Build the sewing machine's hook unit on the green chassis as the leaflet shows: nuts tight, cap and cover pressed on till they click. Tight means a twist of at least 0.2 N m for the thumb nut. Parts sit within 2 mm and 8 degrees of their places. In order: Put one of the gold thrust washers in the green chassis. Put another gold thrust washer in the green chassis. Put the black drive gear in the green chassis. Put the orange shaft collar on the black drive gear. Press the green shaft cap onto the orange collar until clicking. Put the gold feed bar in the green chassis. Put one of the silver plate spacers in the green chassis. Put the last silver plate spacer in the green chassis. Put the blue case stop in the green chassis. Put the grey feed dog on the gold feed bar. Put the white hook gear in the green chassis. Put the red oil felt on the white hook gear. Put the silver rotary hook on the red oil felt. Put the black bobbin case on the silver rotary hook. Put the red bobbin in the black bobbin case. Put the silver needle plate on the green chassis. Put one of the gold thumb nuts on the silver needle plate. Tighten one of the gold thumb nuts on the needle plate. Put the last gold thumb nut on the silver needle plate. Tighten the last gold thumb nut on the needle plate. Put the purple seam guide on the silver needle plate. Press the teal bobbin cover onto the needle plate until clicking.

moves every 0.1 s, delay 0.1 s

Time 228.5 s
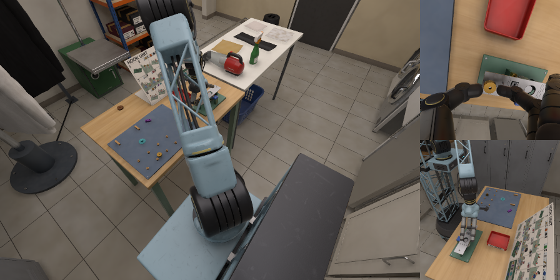C554 R481694469504599510536489593026t500474657i530621660m500523661r470625657e470545379

R501500500500453501500
R501500500499453501500i500503497
R500500500499454501500
R501500500500454501500
R501500499500453501500i500503497
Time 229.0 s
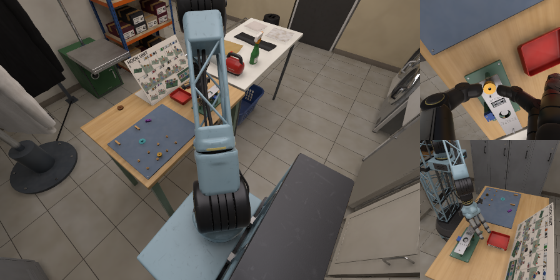C554 R481694469495599509451490587026t500474657i530620661m500523661r470625657e491542382

R501500499499452501500
R500500500499452501500i500503497
R501500500500458501500i500503497
R501500500500476501500i500503497
R500500500500492500500i500503497
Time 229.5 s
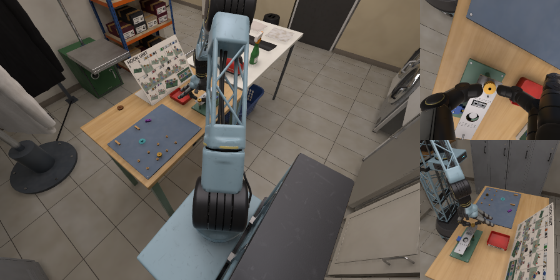C554 R481694469490599503403490523026t500474657i530618663m500523661r470625657e508545385

Ri500504497
hold
hold
Ri500505496
R500501501t500502500i500505495m500498499
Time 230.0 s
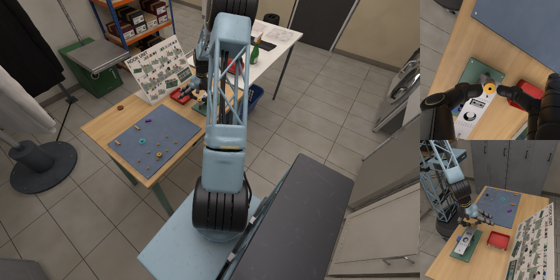C554 R481694469490599502403490520026t500474657i530620661m500523661r470625657e510546386

Rt500505500m500494499
hold
Rt500504500m500495500
Rt500499500m500499500
Rt500501498i500498502m500495497r500498501
R500500500500504500500t500503498i500496504m500494497r500497502
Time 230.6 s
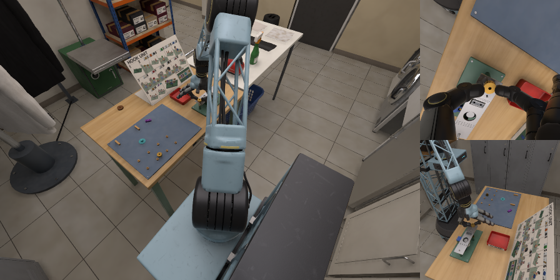C554 R481694469490599502403490521019t500478658i530624657m500519661r470625657e510546386

R500500499500521500500i500495504r500497502
R500500499500539500500i500495504r500496504
R500500500500547500500i500496503m500493497r500496504
R500500500500549500500t500504499i500496503m500492497r500495504
R500500500500549499500i500496503m500492496r500499501
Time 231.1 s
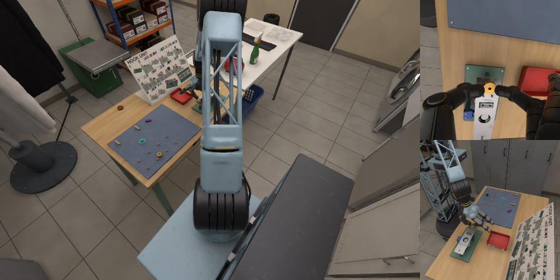C554 R481694469492599506423489563018t500478657i530619662m500519660r470620661e502544384

R500500500500548499500t500505498m500490496r500499500
R500501500501547499500i500497502m500490495r500498501
R500501500501547499500t500506498i500497502m500489495
R500501500500547499500t500507497i500497502m500488494r500496503
R500501500500546499500
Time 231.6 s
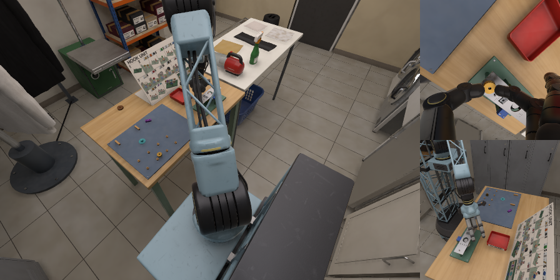C554 R481694470500599511502489599018t500478658i530614665m500519660r470615664e481543381

R500501500500546499500i500498502m500486493r500496503
R501500500500547499500
R501500500500547499500t500508496i500497502m500485492r500497502
R501501500500546499500
R501501500501546499500t500510495i500497502m500484491r500497502
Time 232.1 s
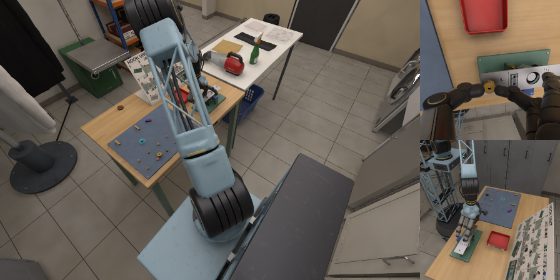C554 R481694470508599507578490562018t500478658i530611668m500519661r470611668e462549379

R501500500501547499500
R501500500500547499500i500498501m500483490r500497502
R501500500500547499500t500511494i500497501m500482489r500497501
R501501500500547499500
R501500500500547500500t500512494i500498501m500480488r500498501
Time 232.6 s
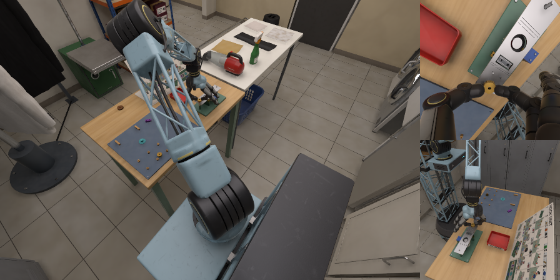C554 R481694469510599498597489479018t500478658i530606670m500518661r470607670e448559379

R501500500500548500500
R501500500500549499500t500513493i500498502m500479487r500498502
R501501500500549499500
R501501500500540499500t500514493i500497502m500477486r500497502
R500501500500521500500
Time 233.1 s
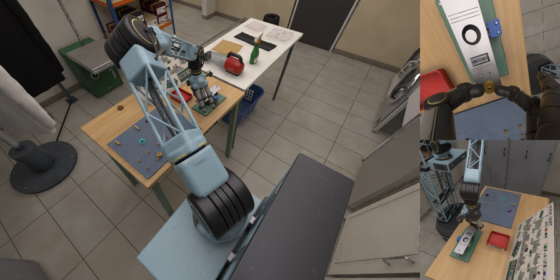C554 R481694469505599491545490411018t500478658i530604672m500519661r470604672e442568382

Rt500514492i500497501m500476485
hold
Rt500515492i500498501m500475484r500498501
R499501499500507500500t500515491i500498501m500474483
R499501499500522500500t500516491i500497501m500474482r500497501
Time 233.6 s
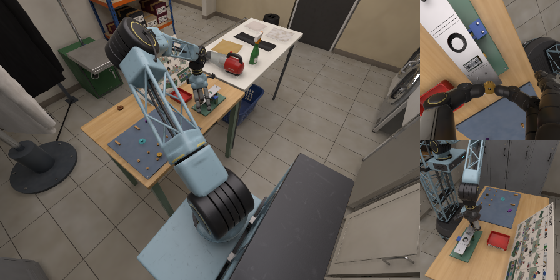C554 R481694469503599490527490404017t500478658i530600674m500518661r470602673e441569382

R499501499500526500500
R500501499499516500500i500498501m500473481r500496501
hold
Rt500517490i500498501m500472481r500497501
hold
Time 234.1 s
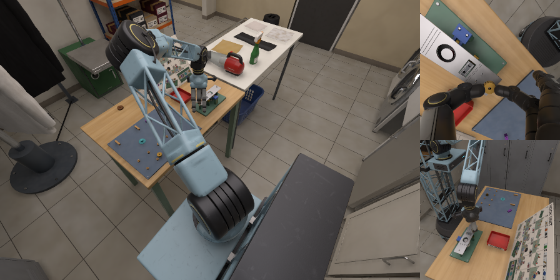C554 R481694469500599490501490401017t500478658i530596675m500518661r470596675e441571383

Rt500510495i500499500m500483491
Rt500501499i500501500m500498499r500501500
Rt500499500m500501500
hold
Rt500498500m500502500
R500500500m500502500
Rt500495500m500504500
Ri500502499m500504500r500501499
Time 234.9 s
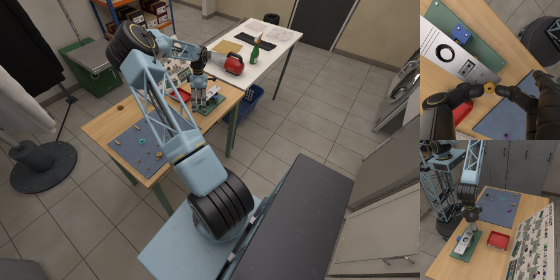C554 R481694469500599489500489401020t500477658i530597675m500520661r470597675e441571383

Rt500498500i500514492r500514492
Rt500501500i500518489m500501499r500520488
R500500499500491500500i500518488r500519488
R500500499500472500500i500514490r500514490
R500499499500458500500i500510493r500509493
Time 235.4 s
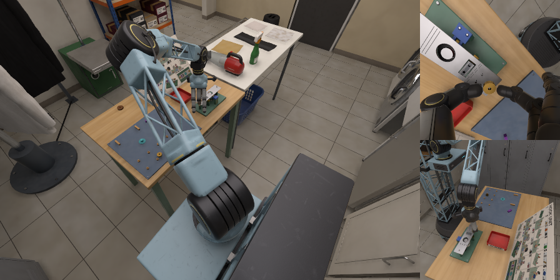C554 R481694469501599489505489401026t500474658i530613666m500523660r470615665e441571383

R500499500500453500500i500506495
R500500500500452500500r500503497
R500499500500452500500i500502498e507485494
R500499500500452500500i500505496
R499500499500452500500
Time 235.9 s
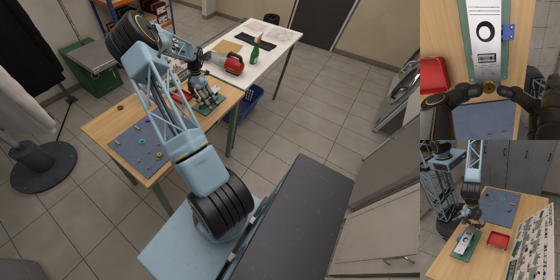C554 R482694469509599493578489438026t500475658i530621661m500523660r470624657e445563381

R500500500500452501500i500503497
R500499500500453501500
R500499500501453500500
R499500499501452500500
R499500499500453501500
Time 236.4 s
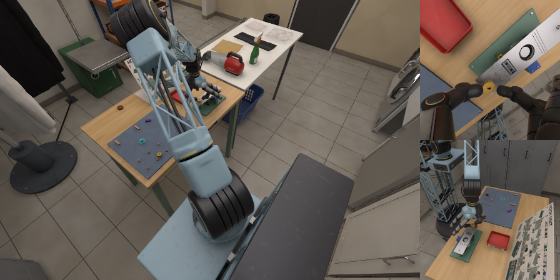C554 R481694469511599503597489523026t500475658i530625657m500523660r470624657e454553379

R501499500500469501500
R501499500500488500500
hold
hold
hold
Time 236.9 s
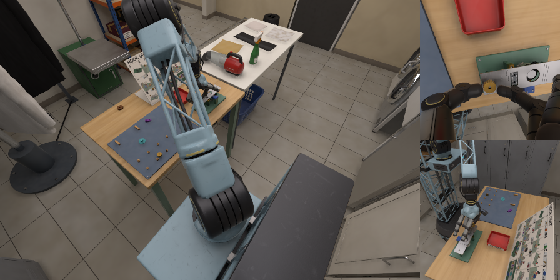C554 R481693469508599507576489564026t500475658i530625656m500523660r470624657e462548379

hold
R499501500
R499501500500500501500t500502500m500498500
R500501501t500505500m500495500
hold
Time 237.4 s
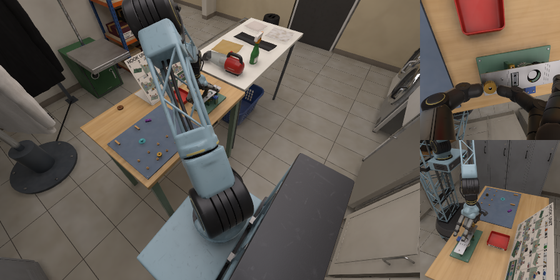C554 R481694469508599507576489564024t500475658i530625656m500522660r470624657e462548379

Rt500504500m500495500
Rt500501499i500499501m500495498r500500501
Rt500501498i500496503m500495497r500498502
R500500500500503500500t500502498i500495505r500496504
R500500499500519500500t500504498i500495504m500495498r500494505
R500500499500537500500i500496503r500495504
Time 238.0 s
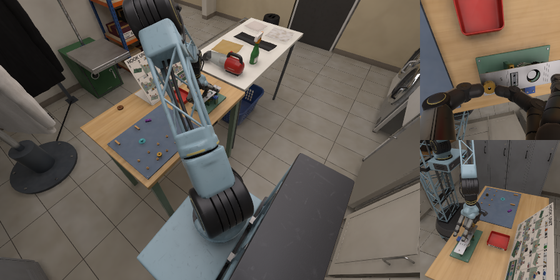C554 R481694470508599507577490563019t500477658i530622659m500519660r470623658e462548379

R500500500500546499500
R500501501500548499500i500497502m500494498r500497502
R500501501500548499500t500504499i500497502m500493497r500497502
R500501501500548499500
R501501500500548499500t500506498i500497502m500491496r500497502
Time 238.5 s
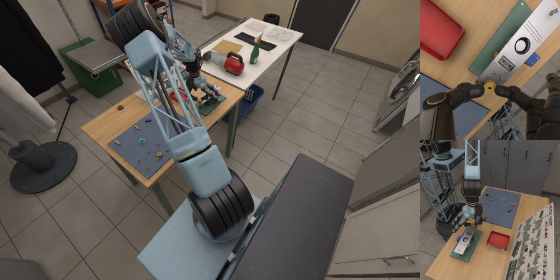C554 R481694469510599500599490488018t500477657i530616663m500519660r470616664e450557379

R501501500500548500500
R501501500500548500500t500507497i500497502m500489494r500497502
R501501501500548499500
R501501500500546499500t500508497i500497502m500488494r500497502
R500501499500531500500t500508496i500497502m500486493
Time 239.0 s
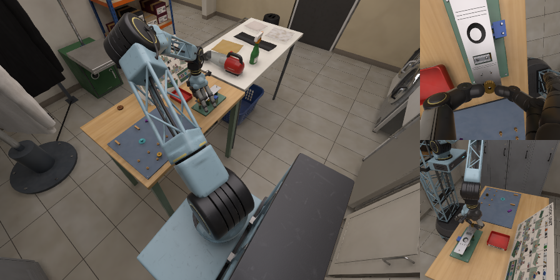C554 R481694469506599492552490415018t500478658i530613666m500519660r470613666e442567381

R501501500t500509496i500497502r500497502
Ri500498502m500484492
Rt500510495i500498502m500484491r500498502
R501501499500500500500
R501501500500503500500i500497502m500482490r500497502
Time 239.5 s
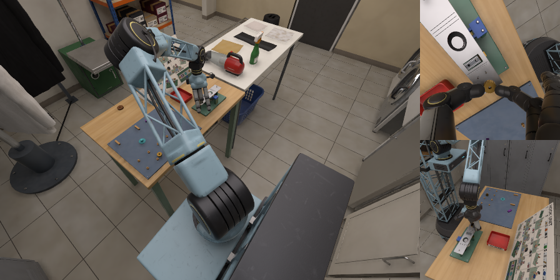C554 R481693469504599491527490404018t500478658i530610668m500519661r470610668e441569382

R501501500500506500500
R501501500500507500500t500511494i500497501m500481489r500497502
R501501500500507500500
R500501500500507500500t500512494i500498501m500479488r500498501
R500501500500507500500
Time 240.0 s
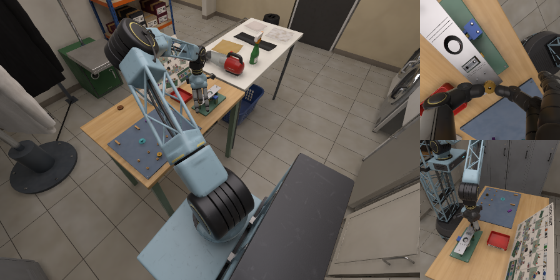C554 R481693469503600491518490402018t500478658i530605671m500519661r470606671e441569382

R500501500499508500500t500513493i500498502m500478487r500497501
R500501500499508500500e496506501
R500501500500508500500t500514493i500497502m500477486r500498501
R499501500500507500500i500497501r500498501
R500501500500504500500t500514492m500476485r500498502
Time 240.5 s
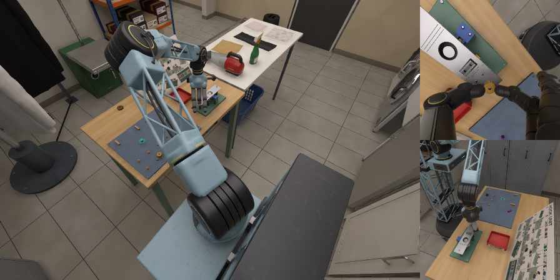C554 R481694469501599490504490401017t500479658i530603672m500519661r470603672e440571382

R500501500500502500500t500515492i500498501m500475484r500497502
hold
Ri500497501m500474483r500497501
Rt500513493i500498501m500478487
Rt500505498i500501500m500491496r500501500
Rt500499500i500502499m500500501r500502499
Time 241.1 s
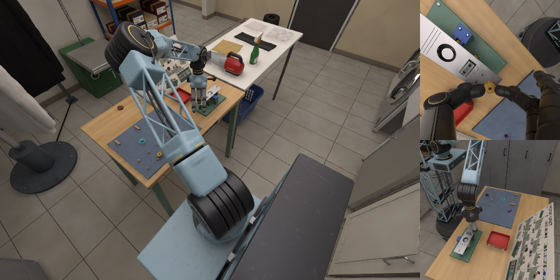C554 R481694469501600490501490400017t500479658i530599674m500519661r470598675e440572382

Rm500501500
Rt500499500
Rt500498500m500502500
Rt500496500m500504500
Rt500496500m500505500
Rt500498500i500507496m500503500r500507496
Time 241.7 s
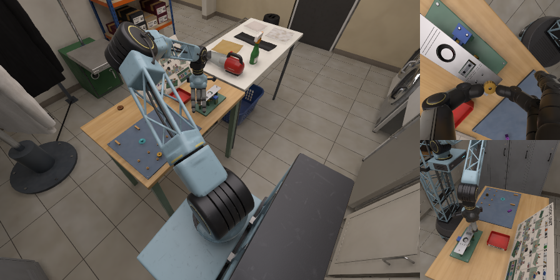C554 R481694469501599490500490401023t500476658i530600673m500522661r470600674e440572382

Ri500515491m500501500r500514492
Ri500518488r500519488
Ri500515489r500515490
Ri500510493r500510492
Ri500506495r500505495
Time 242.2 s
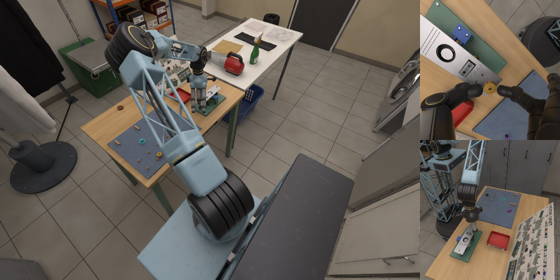C554 R481694469501599490500490401026t500474658i530619661m500524661r470620661e440572382

Ri500503497r500504496
R500499499t500499500m500501499r500505496
R499491498500499500500t500498500r500503497
R497482496500498500500m500501500r500504496
R490480483500493500500i500501500r500502498
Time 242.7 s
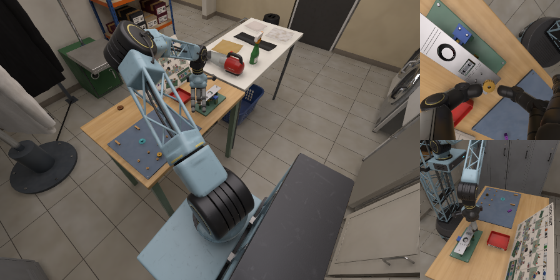C554 R481692469501599490501490401028t500474658i530624657m500524660r470623658e439571382

R481485467500487500500
R473492453500481500500
R469496446500475499500
R468499443499470499500
R466500443499467500500
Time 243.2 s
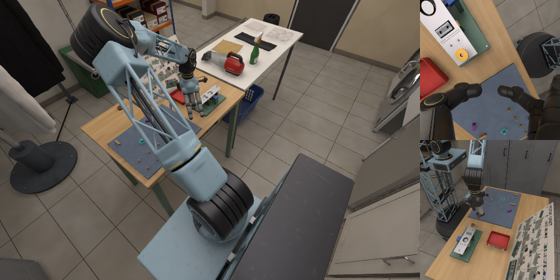C554 R469686448504600492533491406029t500473658i530625657m500525660r470625657e433556366

R467500443499465500500
R467500442499463499500
R467500442499463499500
R467500443499463500500
R468501443499464500500
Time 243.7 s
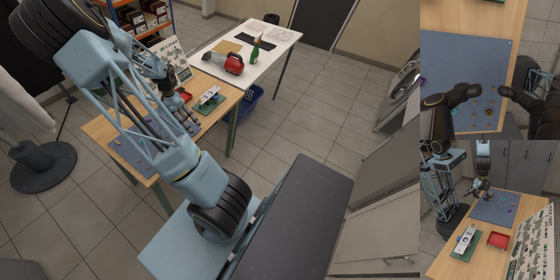C554 R451687417509600496585490447029t500473658i530625657m500525660r470625657e431538342

R468503443499465500500
R468509444499468500500
R470516447499471500500
R476525457499476500500
R483532469499482500500
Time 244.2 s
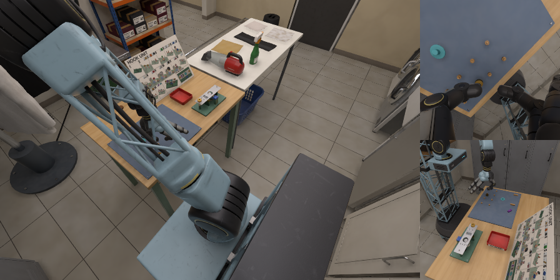C554 R434692388510599502599490505029t500473658i530625657m500525660r470625657e433527324

R491531482499488500500
R496525492500493500500
R499515497500497501500
hold
hold
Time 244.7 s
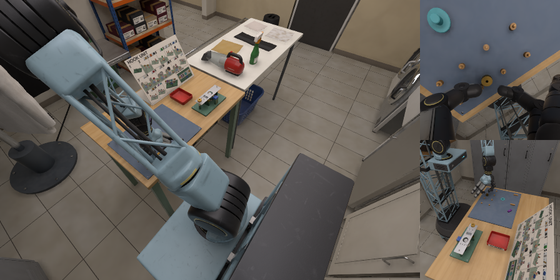C554 R431705381510599503597489522029t500473658i530625657m500525660r470625657e428533327

hold
R500500500
hold
hold
hold
R497505501
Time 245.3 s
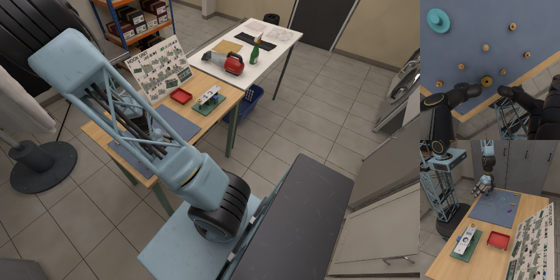C554 R431705381510599503597490522029t500473658i530625657m500525660r470625657e428532328

R496509502
R497511501
R499510500
R500508500
R500506500
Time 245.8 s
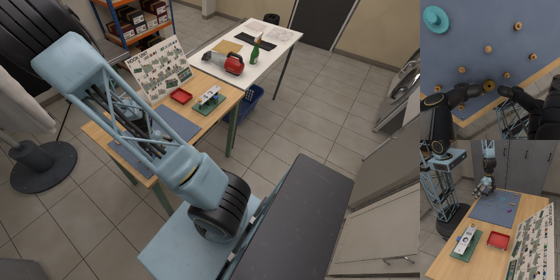C554 R430709382510599503597490522029t500473658i530625657m500525660r470625657e426536330

R500503500
R500501500
hold
Rt500504500m500496500
Rt500505500m500495500
Rt500505500m500495500
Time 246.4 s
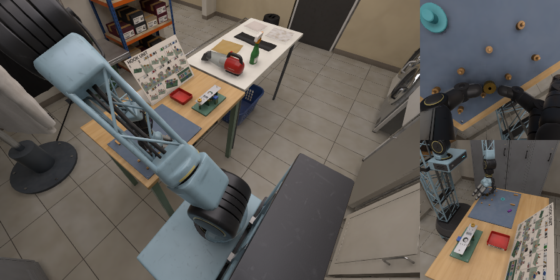C554 R429710382510599503597490522028t500473658i530625657m500524660r470625657e425537332

Rt500504500m500495500
Rm500495500
Rt500503500m500495500
Rt500500499i500499501m500497498r500498501
Rt500501498i500495504m500495496r500493506
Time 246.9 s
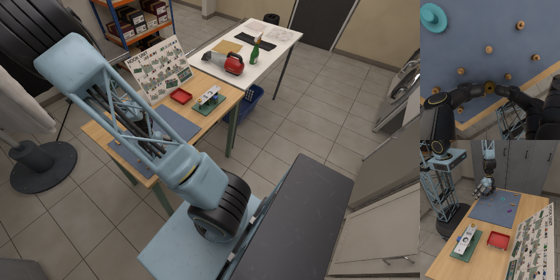C554 R429710382510599503597490522018t500478658i530625657m500519661r470625657e426536332

Ri500492507r500493506
Rt500504499i500492506m500494498r500492506
Rt500504499i500492506r500492506
Ri500493505r500492506
Ri500492505r500492505
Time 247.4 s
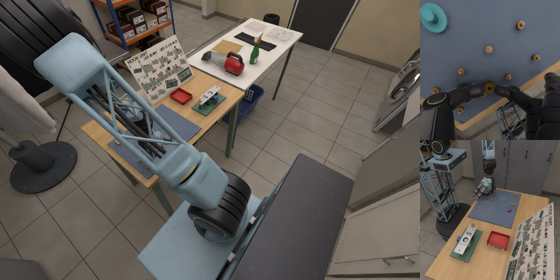C554 R429710382510599503597490522018t500478658i530614666m500518661r470614665e426537332

R500495500i500492505m500494497r500492505
R500487500i500493504r500492505
R500475501500497500500i500494504r500493504
R501463501500493499500
R505455507500485499500i500496502
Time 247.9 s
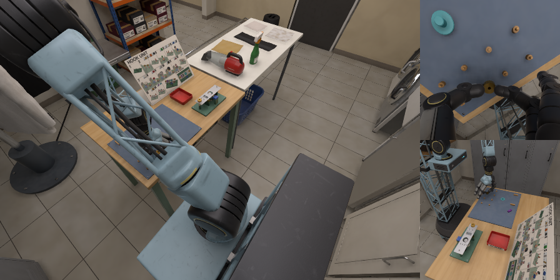C554 R429703382510599503596490525018t500477658i530604672m500518661r470602673e428533328

R512451518500474500500i500499500
R519458528499468500500
R523471534499467500500i500499500
R522482535500467499500
R521488533500469499500
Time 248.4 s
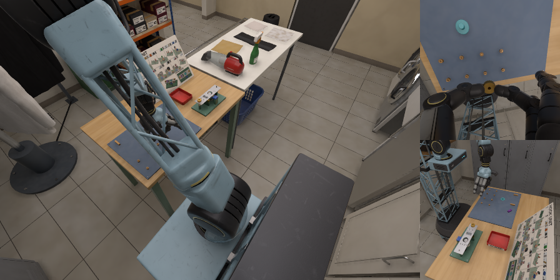C554 R438682394507599507572490569018t500477658i530601673m500518661r470601673e446519324

R520493530500472500500
R519497528500473500500
R518498527500473500500
R517498527500473501500
R517499526500473501500
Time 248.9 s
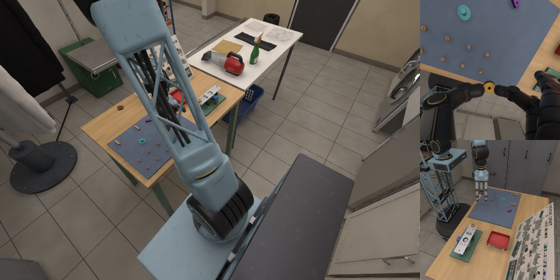C554 R448679410503599510526489596018t500477658i530600674m500518661r470601673e460517336

R517500526500473500500
R517500525500472500500
R517500525500472501500
R517499525500472501500
R517499526500471500500
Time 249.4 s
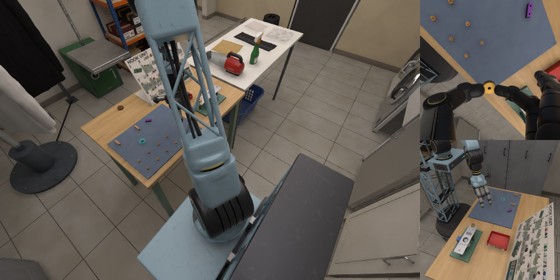C554 R457679424498599510475490596018t500477658i530600674m500518661r470601673e474518348

R517500526500470500500
R518500527500470501500
R519500528500468501500
R519499530500466501500
R520500531500464500500
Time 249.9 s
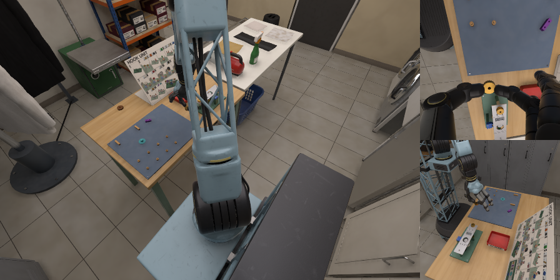C554 R467679438493600507426490566018t500477658i530600674m500518661r470601673e489522360

R522500534500462500500
R523500537500459501500
R525500539500458501500
R526500539500458501500
R525500540500458501500
